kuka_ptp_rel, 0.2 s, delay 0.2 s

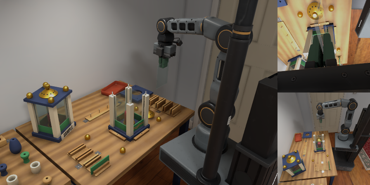R joints 0 -8 108 1 80 -102, 392 1 1080, 0 1 -100, -98 -21 0, 4. Torso joints 414. Base. Camera -392 776 1516, 69 -55 -48, -61 -79 2

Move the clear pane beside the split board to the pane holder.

PTP_REL {A1 5.17, A2 4.14, A3 1.53, A4 0.02, A5 -5.63, A6 -5.22}
GRIP(0.2)
